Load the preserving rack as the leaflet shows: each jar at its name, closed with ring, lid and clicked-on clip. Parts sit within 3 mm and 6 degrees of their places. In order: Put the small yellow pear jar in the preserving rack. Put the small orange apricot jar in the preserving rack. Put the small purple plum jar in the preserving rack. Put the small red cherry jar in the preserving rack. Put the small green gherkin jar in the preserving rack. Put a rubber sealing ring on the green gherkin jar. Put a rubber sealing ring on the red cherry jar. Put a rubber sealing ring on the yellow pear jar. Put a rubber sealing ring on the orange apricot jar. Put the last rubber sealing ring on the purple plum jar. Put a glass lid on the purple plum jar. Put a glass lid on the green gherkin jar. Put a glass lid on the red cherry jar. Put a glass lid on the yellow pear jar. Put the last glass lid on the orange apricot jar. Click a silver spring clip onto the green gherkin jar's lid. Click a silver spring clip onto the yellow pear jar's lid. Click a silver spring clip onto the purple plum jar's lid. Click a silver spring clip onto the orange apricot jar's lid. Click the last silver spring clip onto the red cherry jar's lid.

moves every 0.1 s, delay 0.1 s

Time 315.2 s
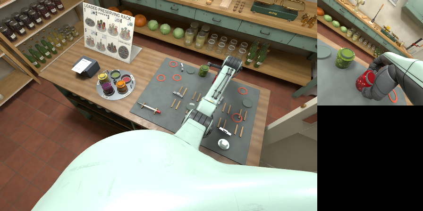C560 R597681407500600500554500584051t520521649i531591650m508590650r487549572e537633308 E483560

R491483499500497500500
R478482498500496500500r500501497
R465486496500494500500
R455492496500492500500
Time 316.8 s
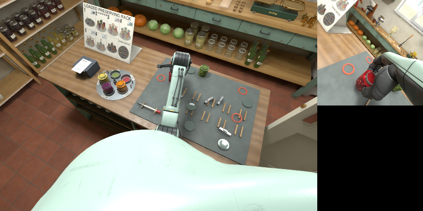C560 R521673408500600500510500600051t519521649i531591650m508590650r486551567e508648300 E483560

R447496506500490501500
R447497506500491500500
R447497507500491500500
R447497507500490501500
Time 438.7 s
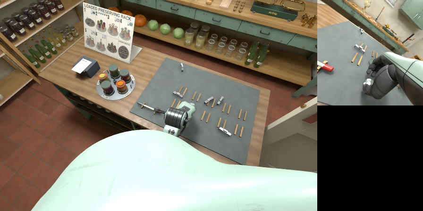C560 R528684341501600499557500582033t520531647i530583649m508583649r487551568e494662239 E483560

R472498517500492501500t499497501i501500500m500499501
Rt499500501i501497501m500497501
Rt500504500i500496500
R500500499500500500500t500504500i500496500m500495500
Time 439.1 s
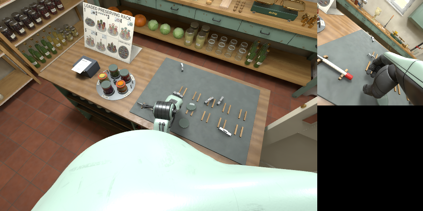C560 R516683348501600499547500588032t519530648i531581650m508581650r487549579e496663243 E483560

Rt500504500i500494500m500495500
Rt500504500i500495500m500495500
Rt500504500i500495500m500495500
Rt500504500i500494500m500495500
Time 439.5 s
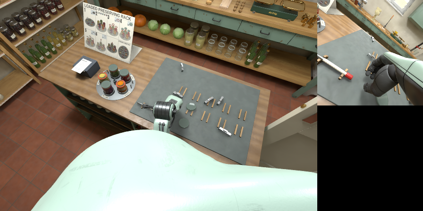C560 R516683348501600499547500588020t520535648i531575650m508575650r487549580e496663243 E483560

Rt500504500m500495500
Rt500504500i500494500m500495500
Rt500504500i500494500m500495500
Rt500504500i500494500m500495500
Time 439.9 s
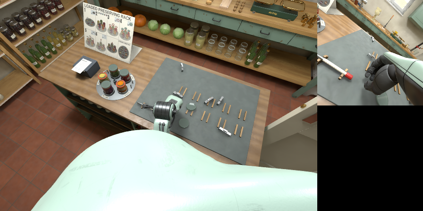C560 R516683348501600499547500588010t520540649i531568650m508569650r487549580e496663243 E483560

Rt500504500i500495500m500495500
R501498500500499500500t500499500i500507500m500506500
R504495498500495500500t499494500i500512499m500511499
R508493495500491500500t499490500i500517501m500514500
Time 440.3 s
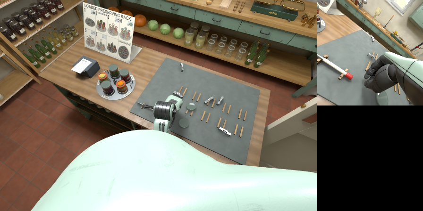C560 R516683348501600499546500589001t520544649i531564650m508564650r487549580e496663243 E483560

R515494491500487500500t500489500i500513500m500512500
R519494488500484500500t500489500i500511500m500512500
R520493487500482501500t500489500i500510499m500511500
R520492488500482501500t500488500i500511500m500511500
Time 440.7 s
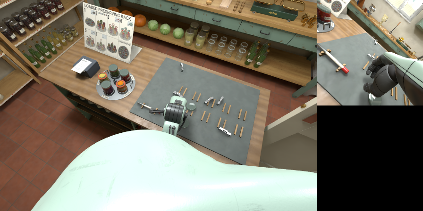C560 R522680345501600499529500596031t519532649i531582650m508581650r487549580e495663242 E483560

R521493488500482500500t500488500i500511500m500511500
R521497487500482500500t500488500i500511500m500511500
R520503487500483500500t500490500i500510500m500510500
R517506490500485500500
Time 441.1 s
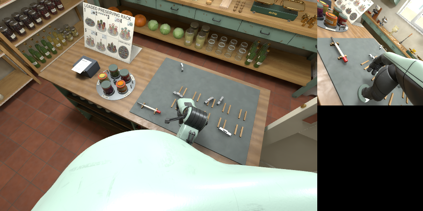C560 R531677339500600500501500600059t519517649i531595650m508595650r487549580e495663246 E483560

R511509494499490500500
R505509497499494500500
hold
hold
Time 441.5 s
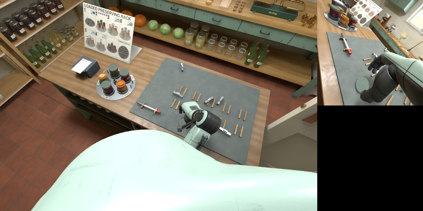C560 R536681336500600500484500599071t519511649i531602650m508601650r487549580e497663248 E483560

R500500500
hold
R501503500t500502500i500498500m500497500
R501509500498500501500t500505500i500499500m500499500
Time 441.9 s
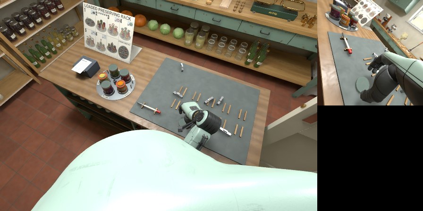C560 R536681336500600500483500599071t519511649i531602650m508602650r487549580e497663248 E483560

R501515499496500502500t500502500
R501519499496500502500t500501500m500499500
R501519499498500502500t500499500i500498500
R500514499
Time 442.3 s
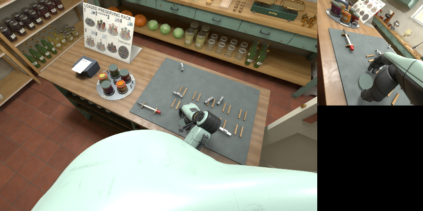C560 R536688335497600495483504598067t519514649i531601650m508600650r487549580e497663249 E483560

R500508499
hold
hold
R500502500
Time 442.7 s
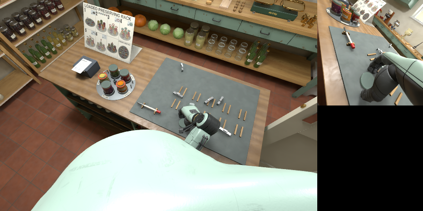C560 R536691335497600496483504599066t519514649i531599650m508599649r487549580e496663248 E483560

Rt500503500i500497500m500498501
Rt500505500i500495500m500496501
Ri500495500m500496501
Rt500504500i500495500m500495500
Rt500504500i500495500m500495500
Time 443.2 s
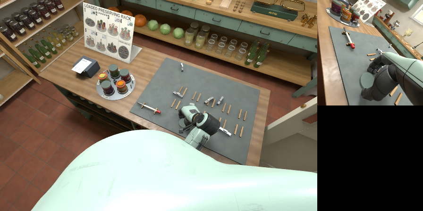C560 R536691336497600496483503599059t519518649i531594650m509597650r487549580e496663248 E483560

Ri500494500m500495500
Rt500499500i500494500m500495500
Ri500499500m500495500
Rm500495500
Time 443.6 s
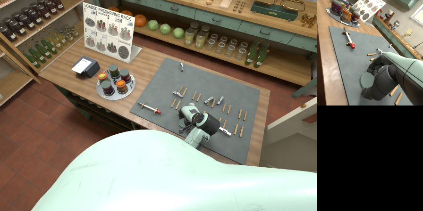C560 R536691336497600496483503599054t519518649i531589650m509593650r487549580e496663248 E483560

Rm500495500
hold
Rt500503500i499497499m499500500
Rt501508499i499495499m499498499r500500498
R500502499t501512499i499494499m499496499r500500496
Rt501513498
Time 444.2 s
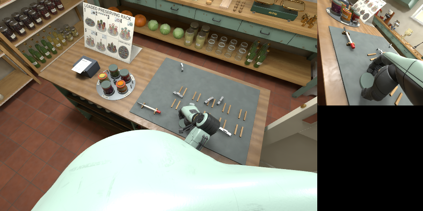C560 R536691336497600496483504599052t519518649i531589650m508590649r487549579e496663248 E483560

Rt501512499i500493500m500495500r500500496
Ri500493499r500500497
Rm500495499r500500497
Ri499493499r500501497
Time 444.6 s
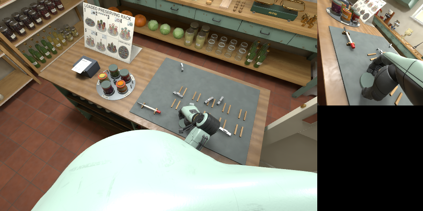C560 R536691336497600496483504599050t519520649i531589650m508589649r487549574e496663248 E483560

R499499500
R497490502r500501497
R492484507500499500500
R482484515500497500500t501510499i499494499m500495500r500501497
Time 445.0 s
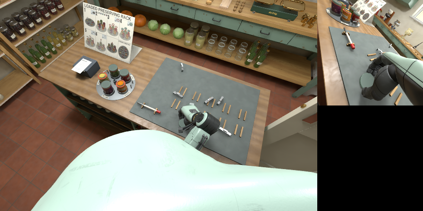C560 R536690335497600495483504599049t519520649i531588650m508589649r487550571e497663248 E483560

R472488524501497500500t500506499i500495499m500495500
R464493530501497500500t499496501i501502501m500502502r500499504
R472497522501497500500t499497501i501500501m500501501r500498511
Rt499500501i500498501m500498501
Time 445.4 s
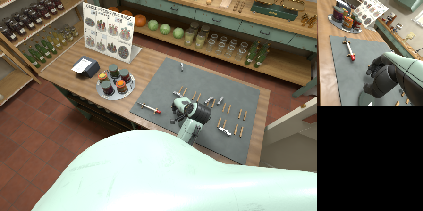C560 R524684345497600495479504598029t520533647i530580649m508582649r487550569e499663252 E483560

R499500500i500495500
Rt500504500i500495500m500495500r500500502
R500499500500500500500t500504500i500495500m500495500
Rt500504500i500495500m500495500
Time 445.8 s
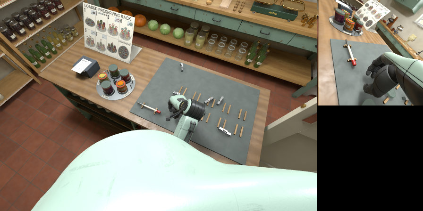C560 R521684347497600496478503597027t519533648i531577650m508580650r487549579e499663253 E483560

R500500501i500495500m500495500
Rt500503500i500495500m500495500
Rt500503500i500495500m500495500
Rt500504500i500494500m500495500
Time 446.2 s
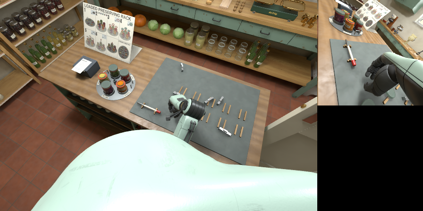C560 R522684347498600496478504597017t520536648i531571650m508574650r487548580e499663253 E483560

Rt500504500i500494500m500495500
Rt500504500i500494500m500495500
Rt500504500m500495500
Rt500504501m500495500
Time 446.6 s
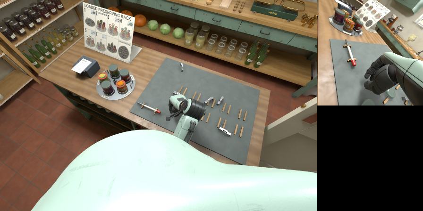C560 R522684347498600496478503597006t520541648i531564650m508567650r487548580e499663253 E483560

R501498499500501500500t500499501i500509500m500506500
R504494496500504499500t500494500i500514500m500511500
R509493492501509499500t500490500i500515500m500514500
R515494487501513499500t500489500i500513500m500512500
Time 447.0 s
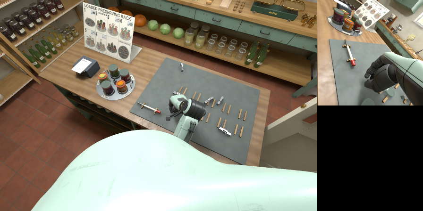C560 R522682347498600496481504598009t520542649i531569650m508570650r487548580e499663252 E483560

R519493483501516499500t500488500i500511500m500511500
R519489484501517499500t500489500i500511500m500511500
R518490485501517499500t500488500i500511500m500511500
R518497484501516498500t500489500i500511500m500511500
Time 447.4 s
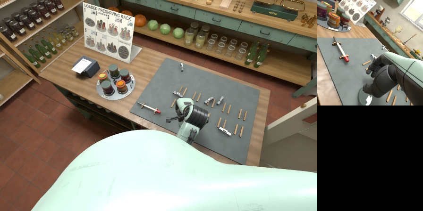C560 R530679341498600498503502600038t520528649i531585650m508585650r487548580e496663247 E483560

R516505486501514498500t500488500i500511500m500511500
R510510491500509499500t500490500i500510500m500510500
R504509496500505499500
R501505499
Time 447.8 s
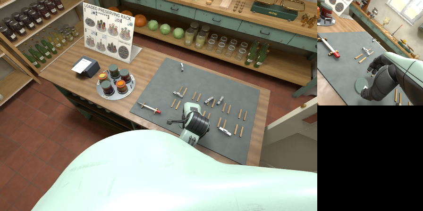C560 R536680335500600500523500597066t520514649i531599650m508599650r487548580e492663242 E483560

hold
hold
hold
R500507500t500502500i500498500m500497500
R499515500i500499500m500499500
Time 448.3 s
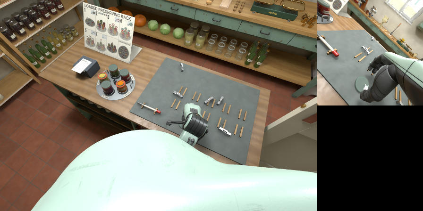C560 R537681335500600500525500597072t520511649i531602650m508602650r487548580e491662240 E483560

R499520500t500506500i500498500m500497500r500500498
R499520500t500501500r500500501
R499516499500500500500t500501500i500498500m500498500r500500501
R500511499r500500501
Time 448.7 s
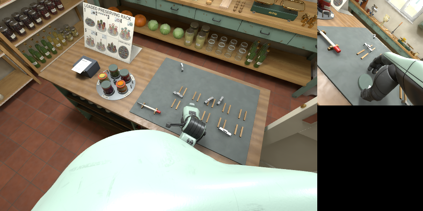C560 R536689335500600500525500597065t520515649i531600650m508599650r487548579e489662237 E483560

R500505500
R500503500m500501500
Rt500500499
Ri500498500m500498500
Rt500504500i500495500m500495500
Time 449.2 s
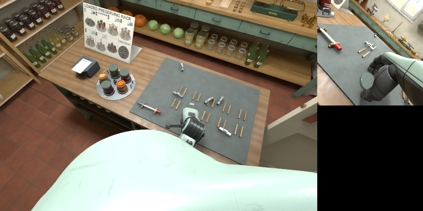C560 R536691335500600500525500597066t520514649i531599650m508598650r487548580e489662237 E483560

Rt500505500
Ri500495500m500495500
Rt500505500i500495500m500495500
Rt500505500i500494500m500495500
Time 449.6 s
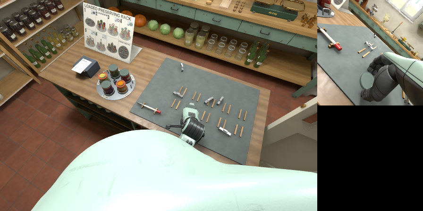C560 R536691335500600500525500597060t520515649i531596650m508593650r487548580e489662236 E483560

Rm500495500
Rt500505500i500494500m500495500
Rt500501500i500493500m501500500
hold
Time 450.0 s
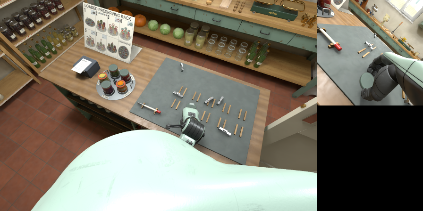C560 R536691335500600500525500597055t520516649i531592650m508589650r487548580e489662236 E483560

Ri499493500
Rt500501500i499492500
Rt500502500i499497499m500499500
Rt500507499i499496498m499497499r500500499
Rt500512499i499494498m499495499r500500496
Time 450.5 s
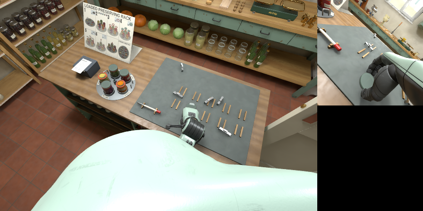C560 R536691335500600501525499597054t520516649i531588651m509589650r487548580e488662236 E483560

Rt501513499i499492499m500494499
Rm500495499r500500496
Rt500513499m500495499r500500497
Rr500500497
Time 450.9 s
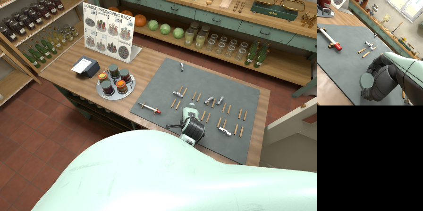C560 R536691335500600500525500597051t520517649i531587650m508587650r487549575e489662236 E483560

Rr500500497
Rr500501497
R500501500
R499493501499499500500r500501497
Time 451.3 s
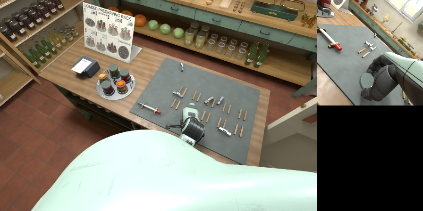C560 R536691335500600500525500597051t520517649i531587650m508587650r487549571e489662236 E483560

R496484502499498500500
R488478508500497500500
R478478513500495500500r500501498
R469483519500494500500
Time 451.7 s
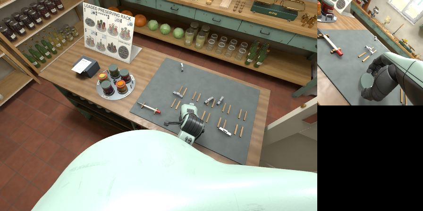C560 R532684337500600500522500598051t519517649i531587650m508588650r487550569e490662238 E483560

R464489522500494501500
R459493526500493501500
R455496528500493501500
R453497528500493501500
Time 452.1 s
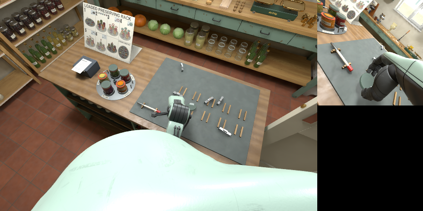C560 R516680347501600499512501599051t519517649i531587650m508588650r487551567e495663243 E483560

R453497528500492501500
R453495529501492501500
R454494529501492501500
R454492528500492501500
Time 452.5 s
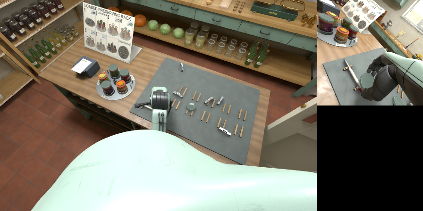C560 R495678360501600499500501600051t519517649i531587650m508588650r487551567e497663253 E483560

R455491528500493501500
R454490528500493502500
R455489528500492502500
R455489528501492501500
